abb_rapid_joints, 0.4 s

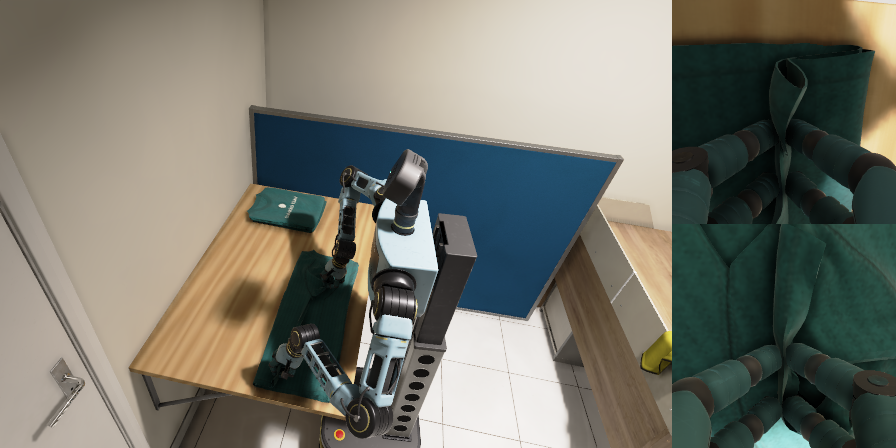R joints 65 63 -124 140 25 -76 128, 249 -224 35, 20 -13 -97, 82 -52 24, 0, tips 18 -8 131, 19 8 132, -19 6 132, -19 -9 132. L joints 5 49 -45 124 -160 74 50, 382 184 31, 37 -4 -93, 92 -10 37, 0, tips 19 6 132, 19 -9 131, -19 -9 132, -19 7 133. Torso joints 752. Base. Camera 233 927 1259, 1 -78 -62, -99 -8 8
T_ROB_R: MoveAbsJ [65.3,63.0,-123.6,140.2,24.6,-76.2,127.8], vmax, fine, tool0;
T_ROB_R: g_MoveTo 0.0;
T_ROB_R: Set_thumb [17.9,-7.6,131.2];
T_ROB_R: Set_index [18.6,7.7,132.2];
T_ROB_R: Set_middle [-18.6,6.1,132.2];
T_ROB_R: Set_ring [-18.6,-8.7,131.5];
T_ROB_L: MoveAbsJ [5.1,48.9,-45.5,123.8,-160.4,73.8,50.4], vmax, fine, tool0;
T_ROB_L: g_MoveTo 0.0;
T_ROB_L: Set_thumb [18.7,6.0,132.0];
T_ROB_L: Set_index [18.6,-9.5,131.2];
T_ROB_L: Set_middle [-18.6,-9.3,131.5];
T_ROB_L: Set_ring [-18.6,7.1,132.7];
Set_torso [751.5];
Set_base [0.0,0.0,0.0];

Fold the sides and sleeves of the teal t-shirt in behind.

T_ROB_R: MoveAbsJ [64.6,64.3,-123.0,140.3,24.9,-76.0,130.4], vmax, fine, tool0;
T_ROB_R: g_MoveTo 0.1;
T_ROB_R: Set_thumb [18.9,23.1,110.4];
T_ROB_R: Set_index [18.6,-35.8,94.4];
T_ROB_R: Set_middle [-18.6,-36.6,94.4];
T_ROB_R: Set_ring [-18.6,33.0,96.6];
T_ROB_L: MoveAbsJ [6.3,48.3,-45.4,123.2,-158.1,76.0,49.3], vmax, fine, tool0;
T_ROB_L: Set_thumb [18.6,-26.0,109.0];
T_ROB_L: Set_index [18.6,32.8,96.7];
T_ROB_L: Set_middle [-18.6,32.9,96.0];
T_ROB_L: Set_ring [-18.6,-36.0,93.7];
Set_base [-0.1,-0.1,0.0];
